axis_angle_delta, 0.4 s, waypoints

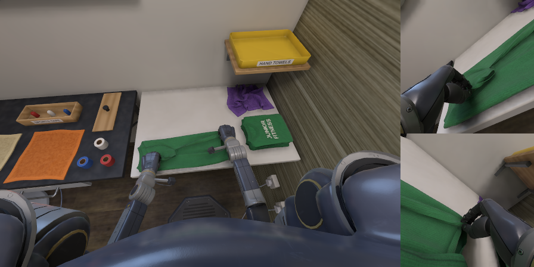R 485 -167 826, 37 0 -93, 93 0 37, 0, tips 15 41 123, 24 53 126, 5 54 125, -13 53 122, -29 55 110. L 369 177 831, 37 0 -93, -93 0 -37, 0, tips 15 -44 123, 20 -56 127, 3 -52 125, -13 -53 123, -29 -55 110. Base. Head -6 60. Camera 97 -7 1537, 50 -5 -87, -11 -99 0

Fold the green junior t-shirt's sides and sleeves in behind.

right position: -0.4 0.1 0.2; rotation: 0.00 1.00 -0.02 10.0; gripper: 4.1; thumb: 0.0 -2.1 0.0; index: -0.3 2.1 -0.1; middle: -0.1 2.1 0.0; ring: 0.1 2.1 -0.1; little: 0.1 2.1 -0.1
left position: -0.5 0.0 0.1; rotation: -0.01 1.00 0.00 9.9; gripper: 4.1; thumb: 0.0 2.4 0.1; index: 0.1 -1.8 -0.1; middle: 0.1 -2.2 0.0; ring: 0.1 -2.1 -0.1; little: 0.2 -2.1 -0.1
base: 0.0 0.0 0.0
